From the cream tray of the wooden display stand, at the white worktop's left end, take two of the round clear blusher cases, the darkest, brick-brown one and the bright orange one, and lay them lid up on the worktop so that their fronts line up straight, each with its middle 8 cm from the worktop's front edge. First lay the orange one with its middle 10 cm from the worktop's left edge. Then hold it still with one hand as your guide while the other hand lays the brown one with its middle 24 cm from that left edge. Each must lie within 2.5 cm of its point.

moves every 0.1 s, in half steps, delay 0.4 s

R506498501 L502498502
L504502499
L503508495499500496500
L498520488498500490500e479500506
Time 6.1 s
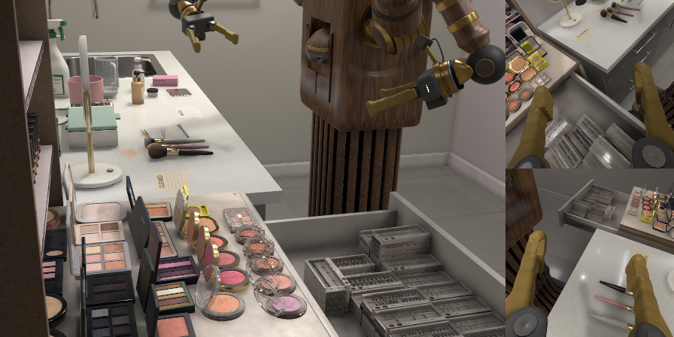C520 R477565671552535422415513449100e496493751 L561574557418543536540500592100e573490563

L494534477499498484500e476502504
L486550466498496476500e474504505
L479566453497492470500e472508503
L470578438493488463500e468510502
L462588424491482459500e465512500
L451592407488476455500e463514499
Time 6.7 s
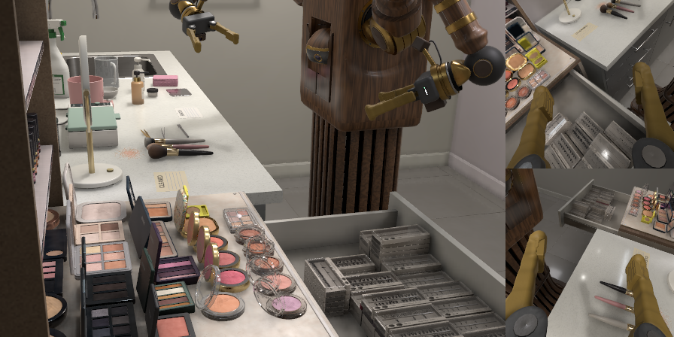C520 R477564671552535422415513449100e497493751 L560577555420548536540498592100e572491563

L440592393484468456500e463516499
L427586381482458457500e463518499
L416576371478448459500e461520499
L404562365477438465500e459522497
L396546364477430472500e459524497
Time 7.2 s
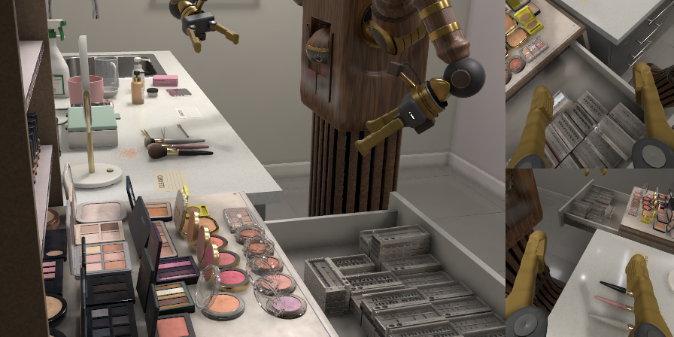C520 R477565671552535422415513449100e497493751 L553593542432568527530493595100e570493561

L391528369478420480500e457526496
L392510377479414487500e457526498
L397494391483408495500e455528498
L404482410486406501500e453528500
L414474430489406506500e460530495
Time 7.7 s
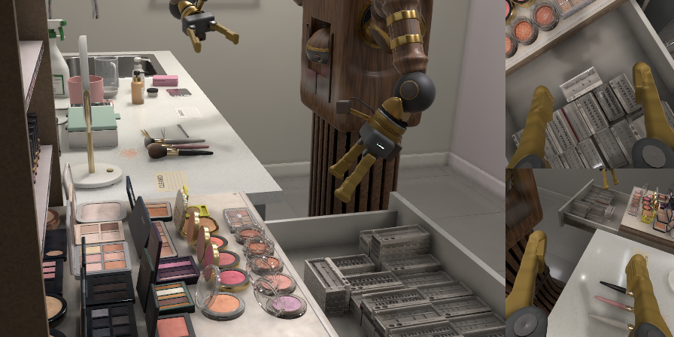C520 R477565671552535422415513449100e497493751 L535607517447585496495501600100e566496560

L424466443490408510500e468532490
L435460455490410514500e460532495
L449456467493416516500e447532501
L461460485495422515500e450530503
L471462495497430517500e461530499
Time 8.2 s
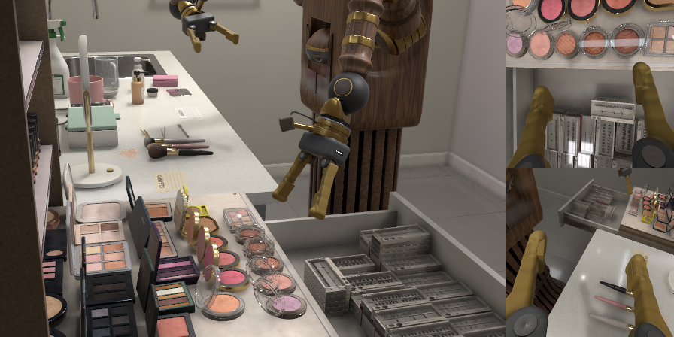C520 R477565671552535422415513449100e497493751 L515606497464585461440511579100e564499559

L480468502499440514500e468532494
L487474504500450512500e472532493
L491480506500462510500e474532492
L495484507501474506500
L501490504501486504500
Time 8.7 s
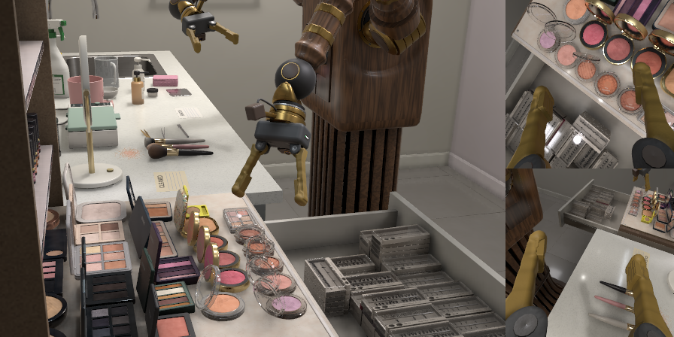C520 R477565671552535422415513449100e497493751 L505599491482580443407506537100e559500560

hold
hold
hold
L505496503498500500500
hold
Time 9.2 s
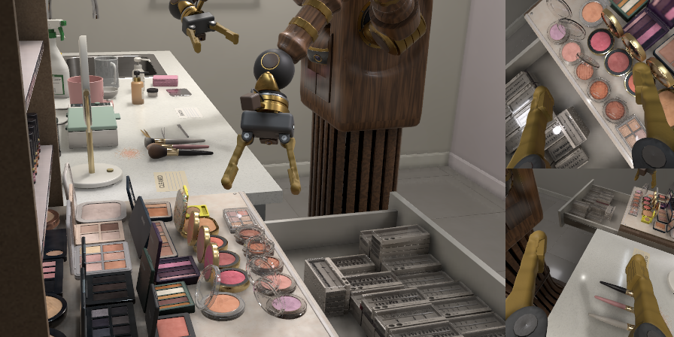C520 R477565671552535422415513449100e497493751 L503596492491580441401500516100e560501559

L505500503498500500465
L505512503494500501500
L504530501488500502500
L506560501476500502500e406552521
L504584501468500504500
L504598501466500504500
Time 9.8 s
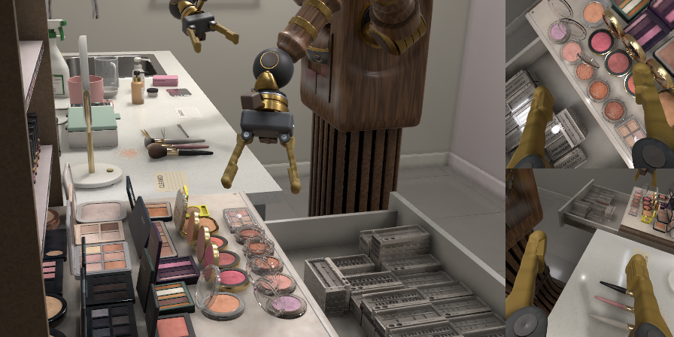C520 R477565671552535422415513449100e497493751 L503596491491580441401500516095e559501560

L500596502469502508500
L503582504
L507566503487502504500
L507550503
L506538501
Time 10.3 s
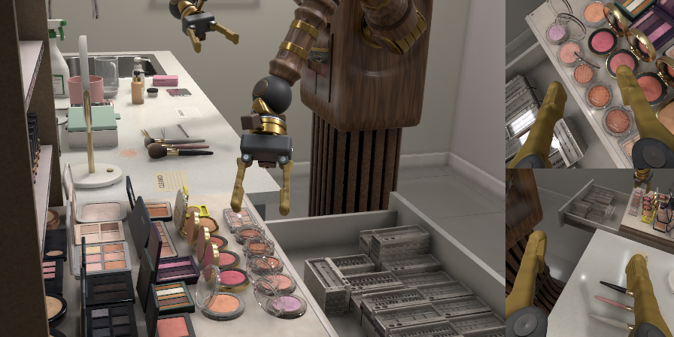C520 R477565671552535422415513449100e497493751 L503607491490571430401502515065e548507562

L508524501
hold
hold
L508498501500500500482
hold
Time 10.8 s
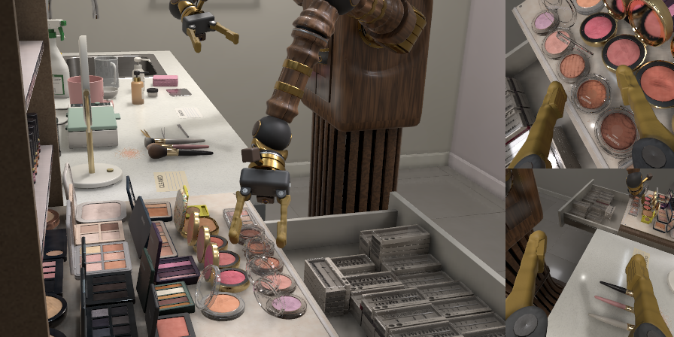C520 R477565671552535422415513449100e497493751 L502621491488564424401501516065e543520559

hold
hold
hold
hold
L508496501500498500494
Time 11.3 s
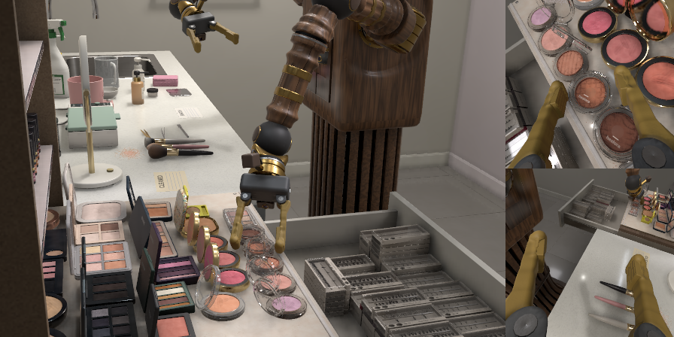C520 R477565671552535422415513449100e497493751 L502622491488564424401500516052e543521558

Le468522516
hold
hold
hold
hold
hold
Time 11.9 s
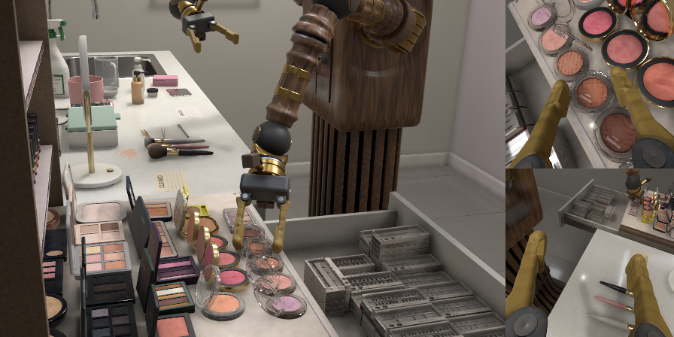C520 R477565671552535422415513449100e497493751 L502622491488564424401500516052e543521559

hold
hold
L509496503
L511496502
hold
L511496502
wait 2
L511484502
L513468502
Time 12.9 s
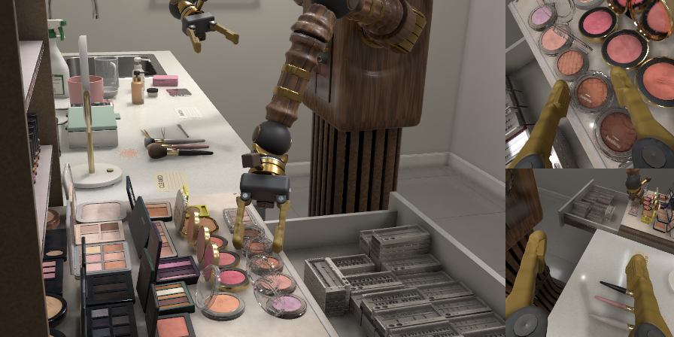C520 R477565671552535422415513449100e497493751 L503622491488564424401500516052e543520559

L517438503
L522414508
L516408534498504500500e500436533
L508418566498506500500
L494448601498508500500
L484478623500510498500
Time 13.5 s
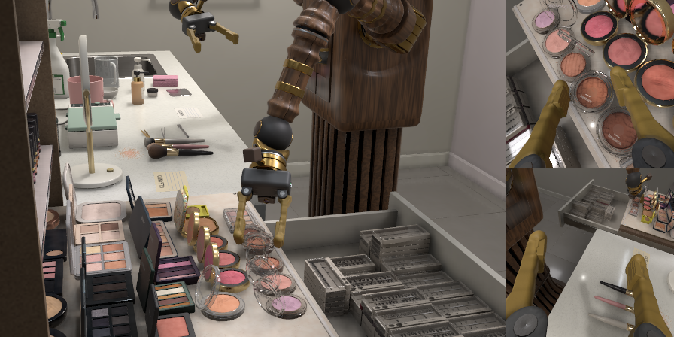C520 R477565671552535422415513449100e497493751 L503619492488564424401500516052e544517559

L476500637500512498500e444492551
L473510641500514498500e435502555
L471514643500514500500e431508557
L472514645500514500500e439516544
L474514645500514500500e445524534
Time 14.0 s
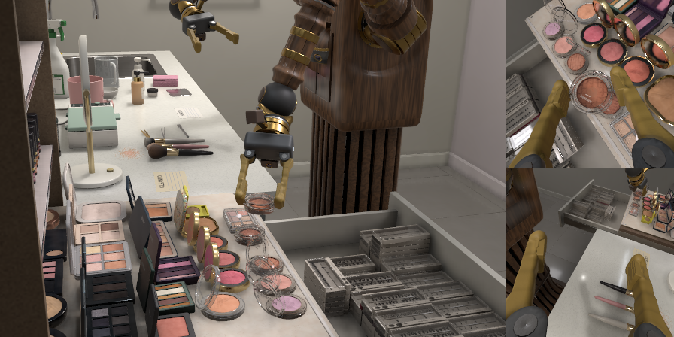C520 R477565671552535422415513449100e496493751 L503605504484564424402500520052e548503565

L478514644500512500500
L480516646500514500500
L482514648500514500500
L486516649500514500500e439536546
L490514648500512500500e441538545
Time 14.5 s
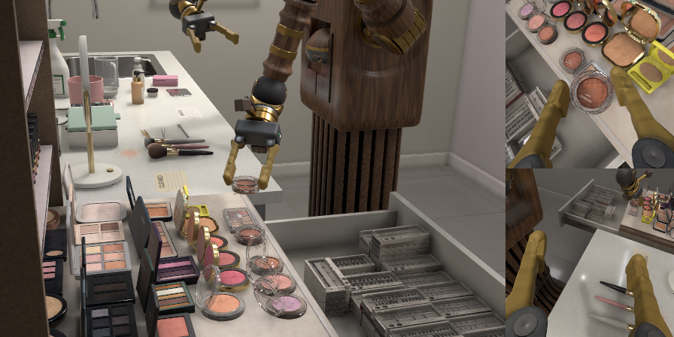C520 R477564671552535422415513449100e497493751 L496608531478564426404500529052e540501573

L496516647502512500500e441540554
L498514647502514500500
L501514648500514500500
L501514648500514500500
L503514642500512500500
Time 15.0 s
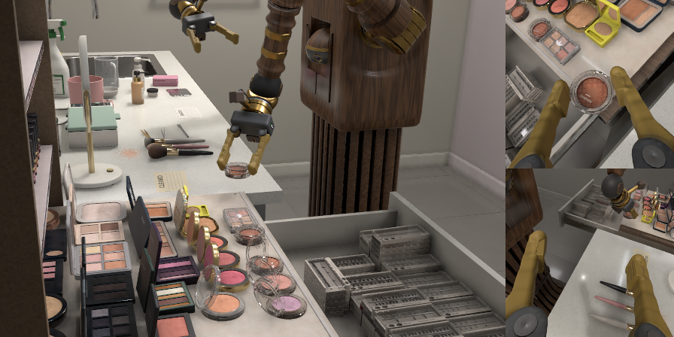C520 R477565671552535422415513449100e497493751 L492611559471563428407500537052e531504581

L503512630500510500500
L505510603500508500500
L503508575500506500500
L504504544
hold
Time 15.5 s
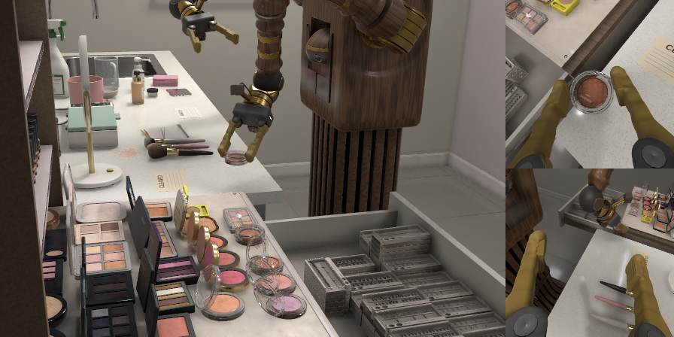C520 R477565671552535422415513449100e497493751 L491614590465564431411500546052e519510598

hold
hold
hold
L504510501
L504522501
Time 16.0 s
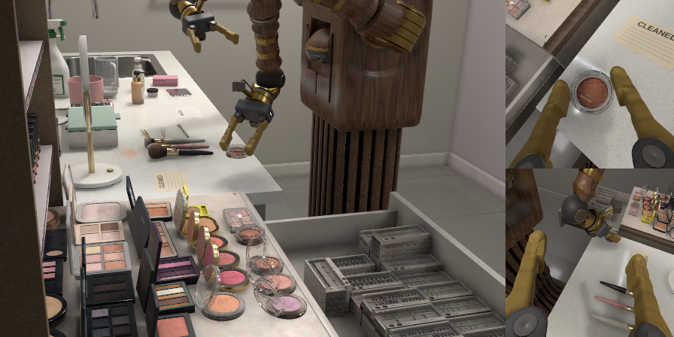C520 R477565671552535422415513449100e497493751 L491615602463564432413500549052e516513605

L505542503
L505556503
L505562503e479570494
L505556503e483572483
L505546503e489566472
L504536501e493556473
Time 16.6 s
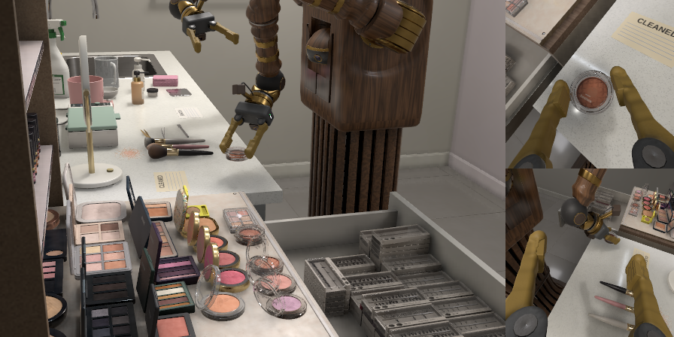C520 R477565671552535422415513449100e497493751 L491618602463564432413500548052e515515605

L504524501e497540474
L504512501500502500513e499524484
L504504501
hold
hold
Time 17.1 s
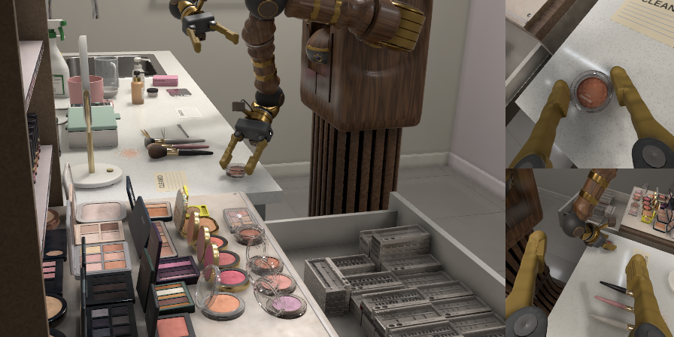C520 R477565671552535422415513449100e497493751 L491629602463564432413500548052e511528603

hold
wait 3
Re472536505
Re469552528
Re466566547
R503500504e465574551
